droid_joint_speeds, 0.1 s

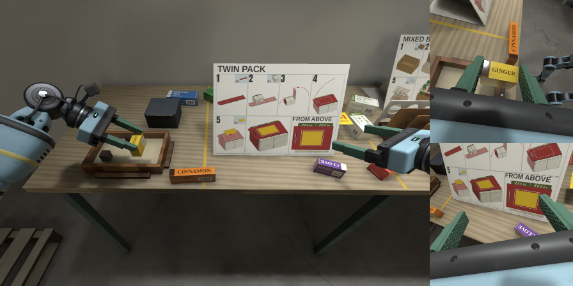R joints 23 48 13 127 -114 60 -5, 503 -336 200, 79 43 -44, 48 -88 0, 110. L joints 68 39 -30 79 -77 88 -66, 553 222 146, 0 -82 -57, -100 0 0, 54. Torso joints 452. Base. Head 0 46. Camera 167 0 528, 70 0 -72, 0 -100 0

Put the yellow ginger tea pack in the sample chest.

[0.01, 0.00, -0.01, 0.00, -0.01, 0.00, 0.01, 0.00, 0.00, 0.00, 0.00, -0.01, 0.00, 0.00, -0.01, 0.53, 0.000, 0.032, 0.169, 0.00, 0.00, 0.00]
